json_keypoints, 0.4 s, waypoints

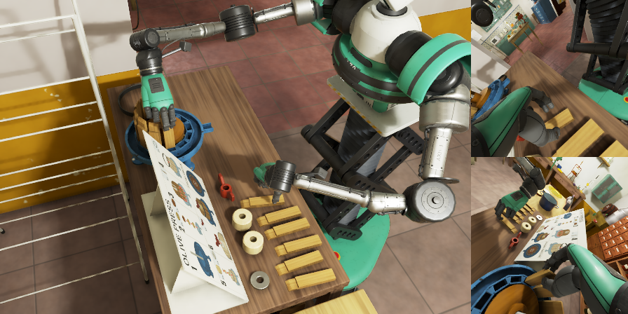R 620 -131 203, 0 0 -100, 15 99 0, 10, tips 15 34 124, 24 58 126, 6 59 126, -10 43 56, -22 42 51. L 413 109 49, 0 0 -100, 34 94 0, 39, tips 15 -20 125, 23 -74 126, 6 -74 125, -10 -40 66, -22 -39 60. Base. Camera 877 710 1018, -33 -59 -74, -88 47 2
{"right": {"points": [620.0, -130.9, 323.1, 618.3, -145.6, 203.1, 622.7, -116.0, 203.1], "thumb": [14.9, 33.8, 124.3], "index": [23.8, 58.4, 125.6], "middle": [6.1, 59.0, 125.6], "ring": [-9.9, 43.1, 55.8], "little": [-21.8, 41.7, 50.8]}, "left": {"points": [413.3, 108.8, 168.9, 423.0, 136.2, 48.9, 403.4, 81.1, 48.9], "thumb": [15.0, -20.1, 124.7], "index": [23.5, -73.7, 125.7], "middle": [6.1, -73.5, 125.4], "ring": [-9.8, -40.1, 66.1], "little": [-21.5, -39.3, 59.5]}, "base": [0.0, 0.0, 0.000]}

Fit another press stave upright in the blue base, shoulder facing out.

{"right": {"points": [618.1, -131.8, 318.0, 617.9, -140.9, 198.0, 620.9, -121.2, 198.1], "thumb": [16.0, 43.4, 121.6], "index": [22.7, 52.8, 123.8], "middle": [5.6, 55.8, 123.8], "ring": [-10.0, 43.4, 55.6], "little": [-21.1, 40.9, 51.4]}, "left": {"points": [413.7, 109.0, 154.6, 423.5, 136.4, 34.6, 403.9, 81.3, 34.7], "thumb": [15.2, -19.6, 124.6], "index": [23.4, -73.7, 125.6], "middle": [6.1, -73.7, 125.3], "ring": [-10.0, -40.2, 65.5], "little": [-21.4, -39.1, 59.6]}, "base": [0.0, 0.1, 0.000]}
